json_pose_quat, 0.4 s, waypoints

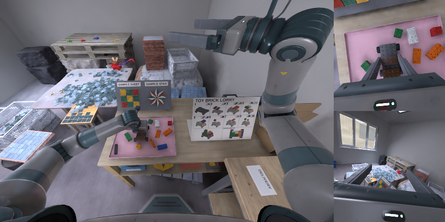R 551 -61 630, 64 76 -7, 77 -64 9, 128. L 559 178 53, 35 1 -94, 2 -100 -1, 63. Head 0 47. Camera 132 0 712, 68 0 -73, 0 -100 0
{"right": {"position": [0.551, -0.061, 0.630], "rotation": [0.261, -0.649, -0.338, -0.629], "gripper": 0.128}, "left": {"position": [0.559, 0.178, 0.053], "rotation": [0.005, -0.984, -0.009, -0.179], "gripper": 0.063}, "head": [0.001, 0.822]}

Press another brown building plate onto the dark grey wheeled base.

{"right": {"position": [0.553, -0.061, 0.629]}, "left": {"position": [0.558, 0.178, 0.050], "rotation": [0.005, -0.985, -0.009, -0.172], "gripper": 0.053}}
